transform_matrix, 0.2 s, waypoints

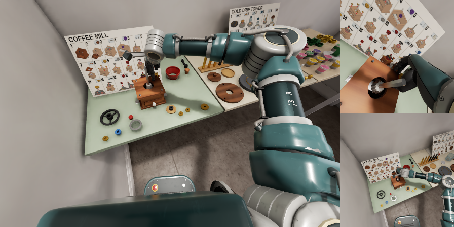R 621 58 120, -1 0 -100, 97 26 -1, 29, tips 15 24 125, 24 69 125, 6 69 125, -10 40 66, -21 39 59. Base. Camera 124 -5 514, 54 -4 -84, -7 -100 0
matrix: -0.260 0.966 -0.007 0.621 0.966 0.260 0.005 0.058 0.006 -0.005 -1.000 0.120; gripper: 0.029; thumb: 0.015 0.024 0.125; index: 0.024 0.069 0.125; middle: 0.006 0.069 0.125; ring: -0.010 0.040 0.066; little: -0.021 0.039 0.059
base: 0.000 0.000 0.000

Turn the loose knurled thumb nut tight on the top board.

matrix: -0.257 0.966 -0.008 0.629 0.966 0.257 0.007 0.022 0.009 -0.006 -1.000 0.120; thumb: 0.015 0.025 0.124; index: 0.023 0.069 0.125
base: 0.000 0.000 0.001
